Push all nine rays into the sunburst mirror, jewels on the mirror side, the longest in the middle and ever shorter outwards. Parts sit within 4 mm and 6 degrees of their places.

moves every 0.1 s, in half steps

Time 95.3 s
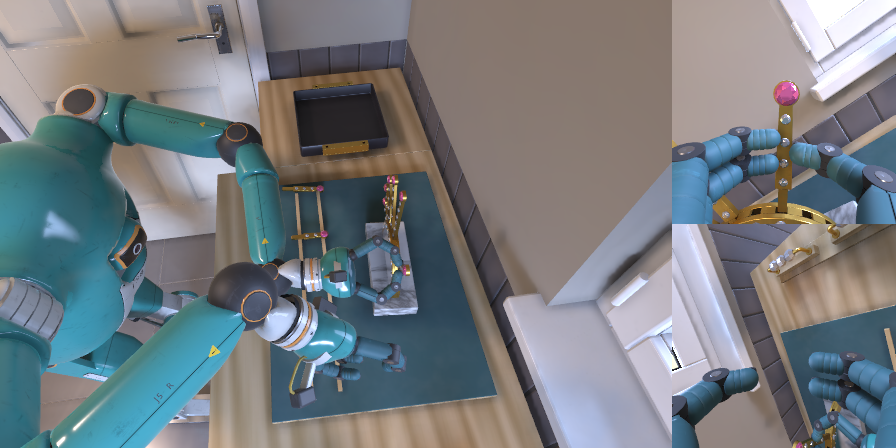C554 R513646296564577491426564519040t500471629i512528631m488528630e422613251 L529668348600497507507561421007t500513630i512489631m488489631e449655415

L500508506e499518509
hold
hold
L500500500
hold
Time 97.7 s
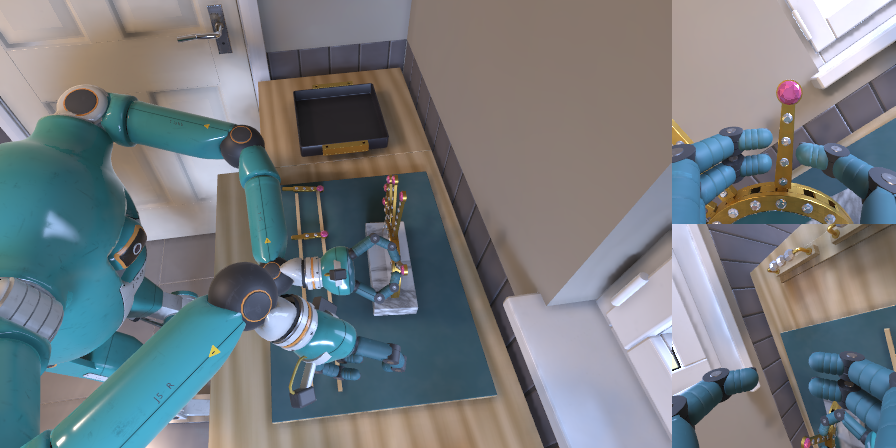C554 R513646296564577491426564519040t500471629i512528631m488528630e422613251 L529673352600496507508561421018t500518630i512483631m488483631e449659418

L487500500
L472500499t500503500i500497500m500497500
L455496506495500510500e504492518
L443490512490498520500e506486528
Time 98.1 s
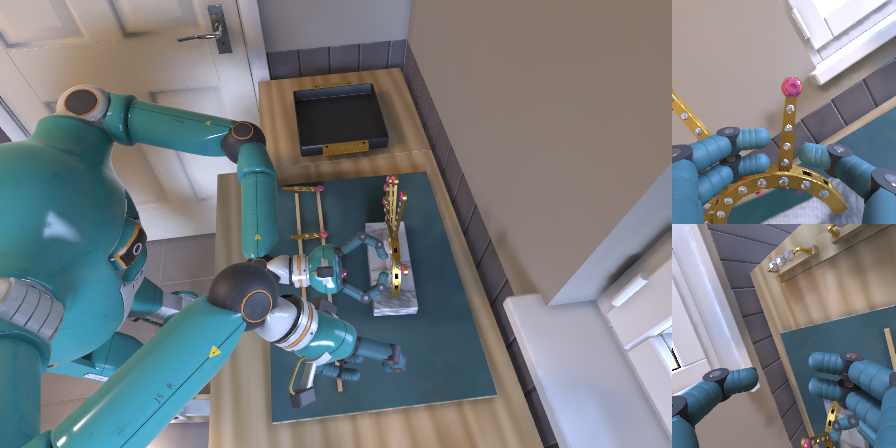C554 R513646296564577492426564519040t500471629i512528631m488528630e422613251 L521672353600502507504559419023t500521630i512480631m488480631e450659421

L444490522487498530500e504488535
L449498529484498538500e504494539
L455500535483496540500e502496535
L461504540483494542500e500502534
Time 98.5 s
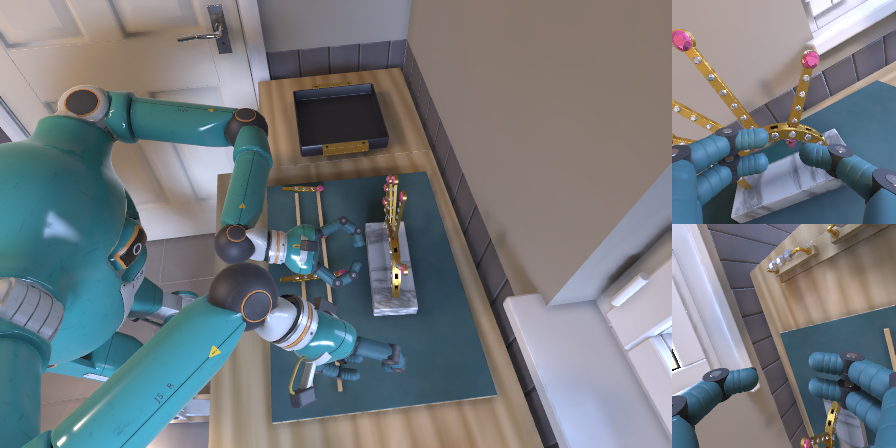C554 R513646296564577491426564519040t500471629i512528631m488528630e422613251 L510672360595531507491548413024t500521630i512480631m488480631e450658429

L466504540481492543500e499500532
L468508541483490542500
L473508542485490542500
L475510543485490542500
